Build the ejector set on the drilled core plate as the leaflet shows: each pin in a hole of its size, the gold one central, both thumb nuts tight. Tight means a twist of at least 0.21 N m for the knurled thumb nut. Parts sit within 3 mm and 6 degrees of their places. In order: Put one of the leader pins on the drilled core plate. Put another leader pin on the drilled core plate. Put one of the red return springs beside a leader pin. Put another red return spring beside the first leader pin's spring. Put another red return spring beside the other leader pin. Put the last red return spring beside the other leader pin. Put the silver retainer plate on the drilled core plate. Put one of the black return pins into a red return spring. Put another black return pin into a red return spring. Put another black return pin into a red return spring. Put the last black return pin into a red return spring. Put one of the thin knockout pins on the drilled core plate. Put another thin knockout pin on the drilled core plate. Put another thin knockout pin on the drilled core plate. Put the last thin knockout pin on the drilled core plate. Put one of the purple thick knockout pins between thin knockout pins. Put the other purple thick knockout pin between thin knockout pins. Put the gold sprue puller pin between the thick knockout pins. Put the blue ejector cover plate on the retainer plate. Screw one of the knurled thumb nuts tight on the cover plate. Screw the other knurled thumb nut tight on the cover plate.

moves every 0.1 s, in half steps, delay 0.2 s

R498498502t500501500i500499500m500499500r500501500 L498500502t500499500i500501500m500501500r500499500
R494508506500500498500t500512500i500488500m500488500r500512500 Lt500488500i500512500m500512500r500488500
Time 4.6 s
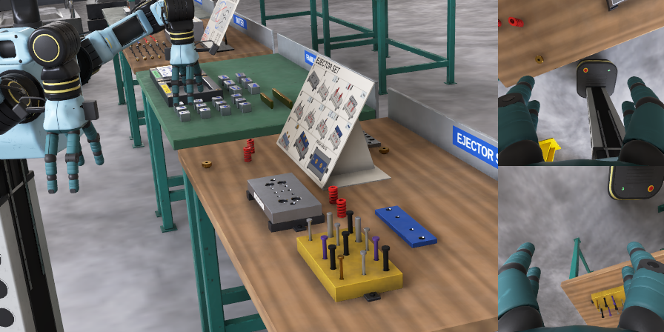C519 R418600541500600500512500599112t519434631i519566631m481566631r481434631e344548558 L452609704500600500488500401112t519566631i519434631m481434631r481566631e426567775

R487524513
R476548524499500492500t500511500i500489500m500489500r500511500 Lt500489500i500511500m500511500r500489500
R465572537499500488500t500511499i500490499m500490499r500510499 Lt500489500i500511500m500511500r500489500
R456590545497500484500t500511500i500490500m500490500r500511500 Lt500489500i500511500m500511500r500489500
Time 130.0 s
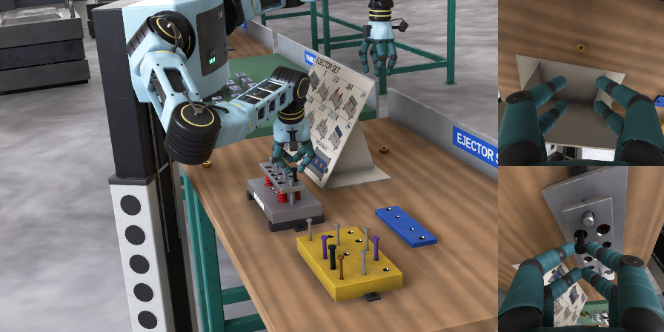C519 R515642646500594534400500501010t519487630i519513631m481507628r481495628e466595568 L580612741492600497542500409035t519526631i519474631m481474631r481526631e524559790

hold
R498506500
R498506498
R498508498
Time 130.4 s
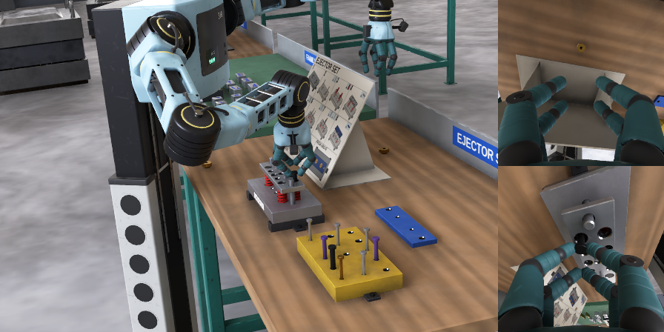C519 R515644646500594534400500501010t519487630i519513631m481507628r481495628e466596568 L580612741492600497542500409035t519526631i519474631m481474631r481526631e524559790

R498506498
hold
hold
R498500500
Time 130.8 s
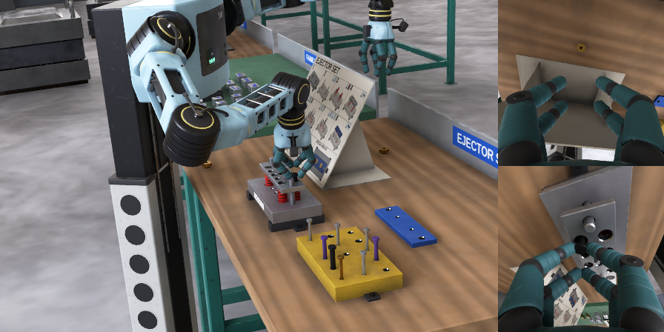C519 R515645646500594534400500501010t519487630i519513631m481507628r481495628e466596568 L580612741492600497542500409035t519526631i519474631m481474631r481526631e524559790

hold
hold
Rt500505498i500491496m500496498r500504498
Rt499500500i500501500m500499500r500499500
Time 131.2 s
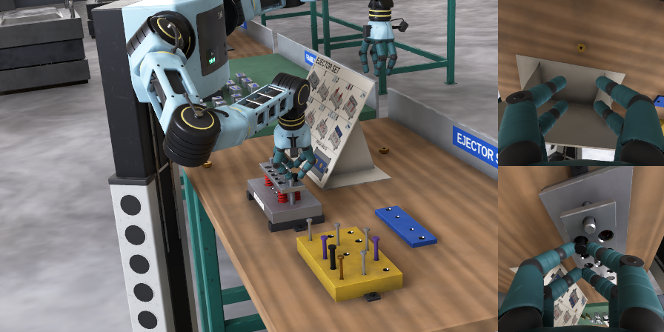C519 R515645646500594534400500501010t519487630i519513631m481507628r481495628e466596569 L580612741492600497542500409035t519526631i519474631m481474631r481526631e524559790

Rt500498500i500502500m500502500r500498500
Rt500496500i500503500m500504500r500497500
hold
Rt500499500i500502500m500505501r500495501
Rm500506501r500493502
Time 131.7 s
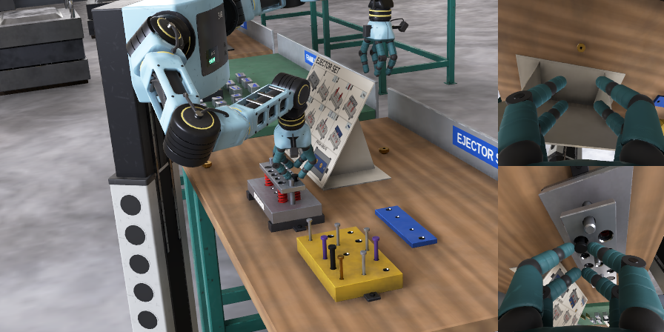C519 R515645646500594534400500501016t518483630i519516631m481509629r481492628e466596569 L580612741492600497542500409035t519526631i519474631m481474631r481526631e524559790

Rt500500501m500506502r500493502
Rt500499501i500501500m500505502r500494502
hold
R498490498t500498500i500502500m500504501r500496501
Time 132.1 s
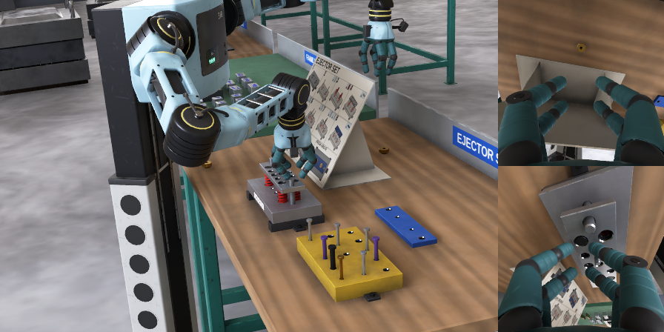C519 R515645646500594534400500501018t518483631i519517631m481515630r481485630e466596569 L580612741492600497542500409035t519526631i519474631m481474631r481526631e524559790

R498472494502502500500
R504458472500510500500
R511454435500520500500
R520462394500534500500
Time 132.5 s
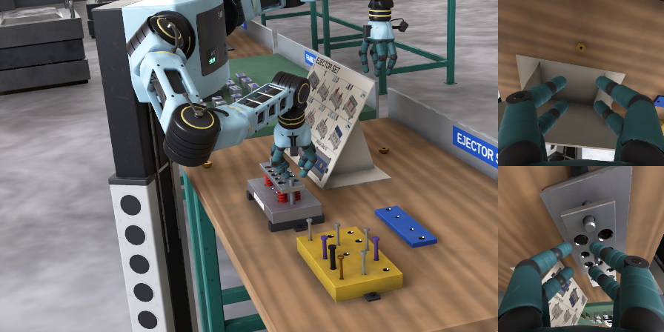C519 R516642644501594534400500503022t518481631i519519631m481519631r481481631e465595568 L580612742492600497542500409035t519526631i519474631m481474631r481526631e524559790

R525474360500546500500
R530486339500556500500
R531494331500564500500
R533500327500568500500
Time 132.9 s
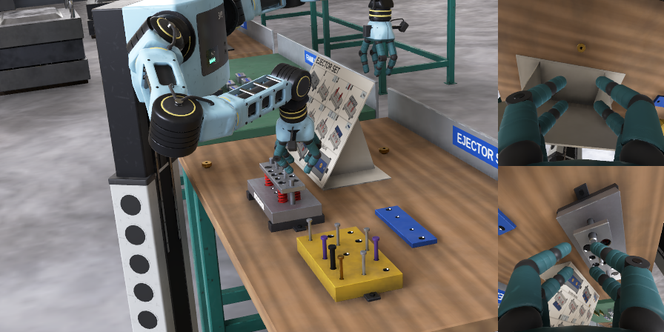C519 R519637628507594533402500521022t518480631i519519631m481519631r481481631e454585561 L580612741492600496542500409035t519526631i519474631m481474631r481526631e523559790

R533502327498570500500
R533504325498570500500
R531506325498568500500
R529510329498564498500
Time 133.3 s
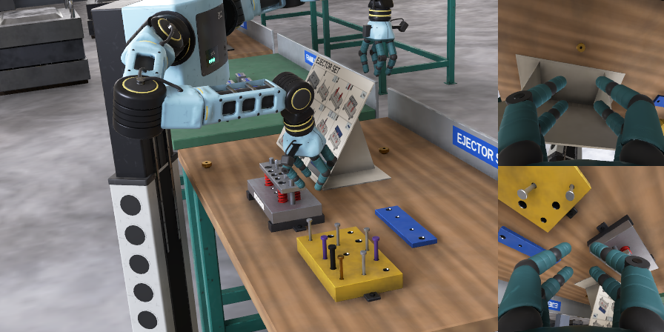C519 R525637600519594529417499556023t518480631i519519631m481519631r481481631e442575558 L580611741492600497542500409035t519526631i519474631m481474631r481526631e524559790

R527520335498558498500
R524530364498546498500
R514540403498532500500
R508538445498518500500
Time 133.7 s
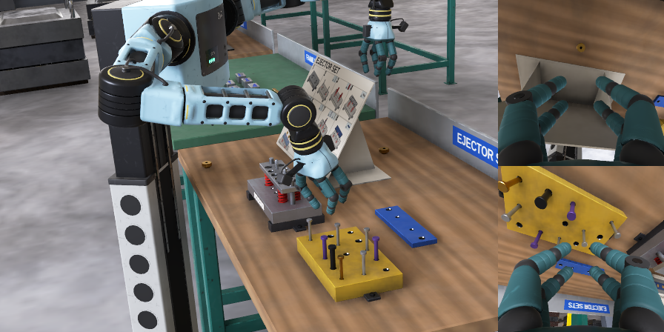C519 R530639572528594521441499581023t518480631i519519631m481519631r481481631e440573558 L580611741492600497542500409035t519526631i519474631m481474631r481526631e524559790

R502526476
hold
hold
hold
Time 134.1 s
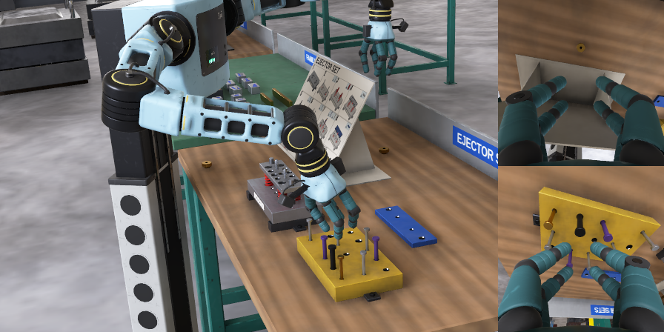C519 R532645562529594518451499587023t518480631i519519631m481519631r481481631e441575558 L580611741492600497542500409035t519526631i519474631m481474631r481526631e524559790

hold
R498500502
hold
R498500504
hold
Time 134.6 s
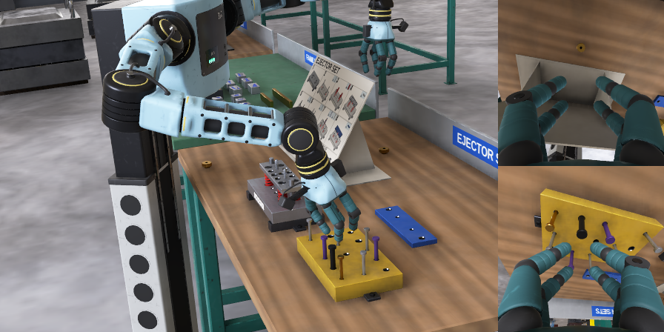C519 R532645562530594517451500587023t518480631i519519631m481519631r481481631e441575558 L580611741492600497542500409035t519526631i519474631m481474631r481526631e524559790

hold
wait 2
R498506502
R498516502
R498528500
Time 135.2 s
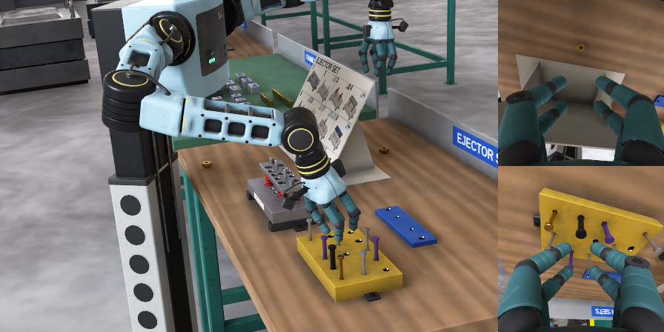C519 R532645563530594517451500587023t518480631i519519631m481519631r481481631e441575558 L580611741492600497542500409035t519526631i519474631m481474631r481526631e524559790

R496534500
R496532500
R496526500
R498516500
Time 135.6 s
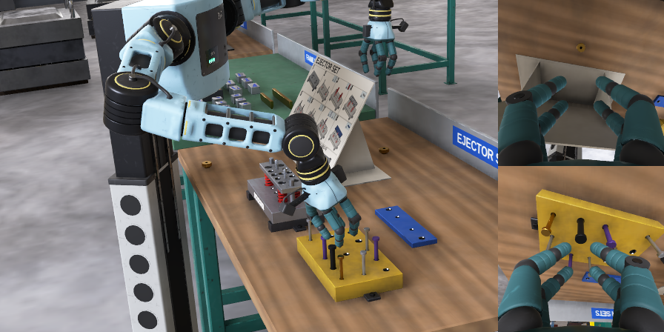C519 R532650563529594517450500587023t518480631i519519631m481519631r481481631e442577558 L580611741492600497542500409035t519526631i519474631m481474631r481526631e524559790

hold
hold
Rt500505500i500495500m500495500r500505500
hold
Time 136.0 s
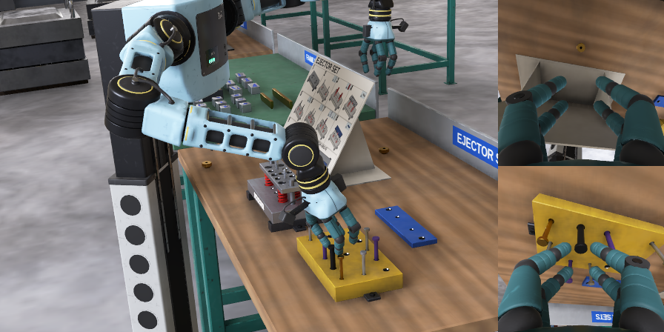C519 R532652563530594517450500587023t518480631i519519631m481519631r481481631e442578558 L580611741492600497542500409035t519526631i519474631m481474631r481526631e524559790

Rt500505500m500495500
Rt500503499i500496499m500495499r500504499
Rt500506498i500491497m500490497r500509497
Rt500510496i500485494m500485494r500514494
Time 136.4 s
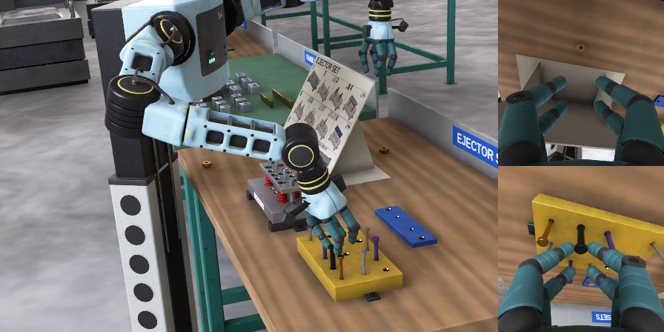C519 R532652563530594517451500587014t518485631i519515631m481515631r481485631e442578558 L580611741492600497542500409035t519526631i519474631m481474631r481526631e524559790

Rt500510496i500484493m500487494r500513494
Rt500511496i500484493m500490495r500510496
Rm500492496
hold
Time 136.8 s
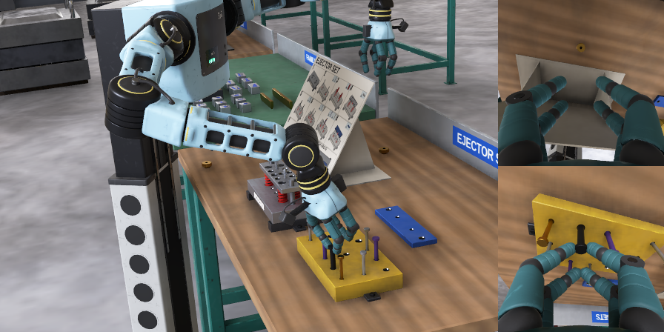C519 R532652562530594517451500587010t518487631i519514630m481506628r481494628e442578558 L580611741492600497542500409035t519526631i519474631m481474631r481526631e524559790

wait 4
R498498500
hold
hold
R498478500
R498458500
R494436502500498500500
R488420503500492500500
R464402507500482500500
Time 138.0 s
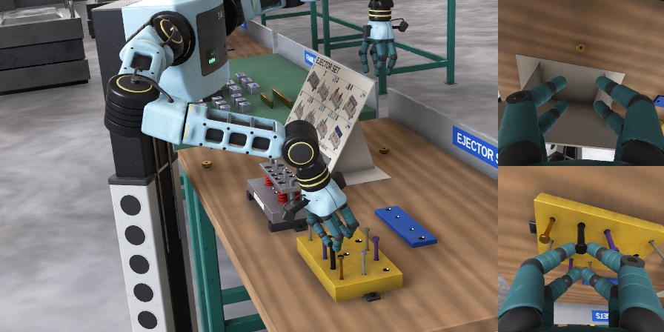C519 R532648562530594517451500587010t518487631i519514630m481506628r481494628e441575558 L580611741492600497542500409035t519526631i519474631m481474631r481526631e524559790

R439384511500470500500
R411376517500460500500
R391376521500450500500e417400518
R377382524502444502500
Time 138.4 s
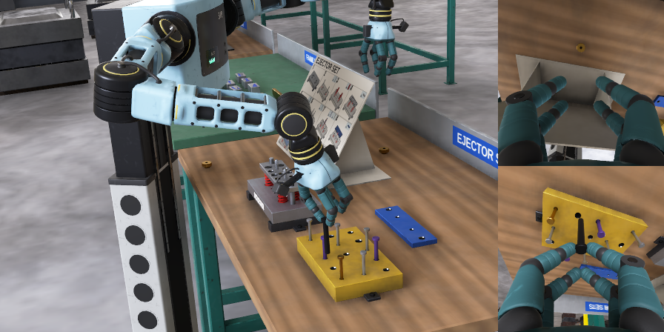C519 R524630564528594520440501580010t518487631i519514630m481506628r481494628e433564558 L580612741492600497542500409035t519526631i519474631m481474631r481526631e524559790

R372388528502442502500
R379400540502442502500
R392414555502442502500
R414434577504444502500
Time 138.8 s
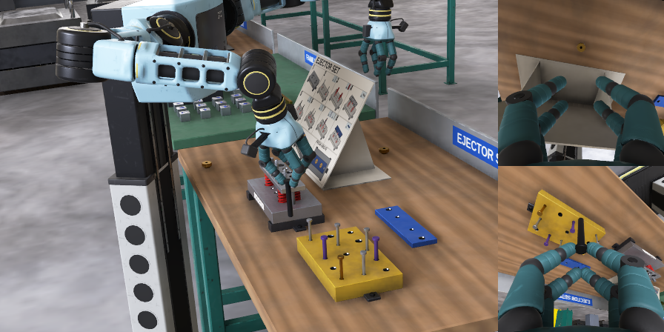C519 R507614567521594526421501561010t518487631i519514630m481506628r481494628e418548564 L580611741492600497542500409035t519526631i519474631m481474631r481526631e524559790

R435456599504446502500
R465484621502444502500
R489506639502440502500
R512526650502436502500
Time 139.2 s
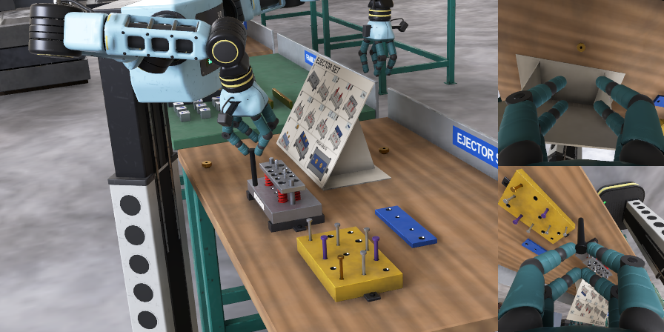C519 R493603583511594532405501531010t518487631i519514630m481506628r481494628e411543570 L580611741492600497542500409035t519526631i519474631m481474631r481526631e524559790

R526538652502434502500
R534546654502436500500
R538548654504438500500
R540550653504442498500e692672487
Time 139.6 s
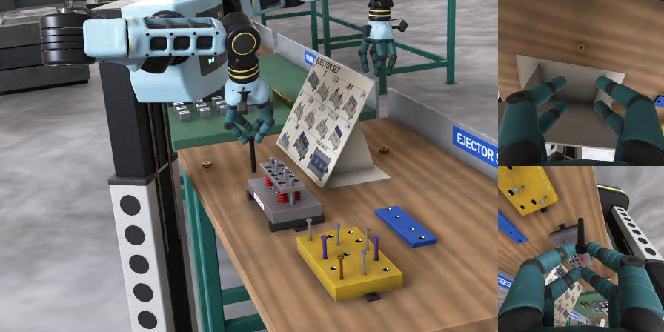C519 R496609607497594533400499495010t518487631i519514630m481506628r481494628e426555560 L580611741492600497542500409035t519526631i519474631m481474631r481526631e524559790

R540552651502446498500e692662521
R537558644500452498500
R532564630500458498500
R521566595500470498500
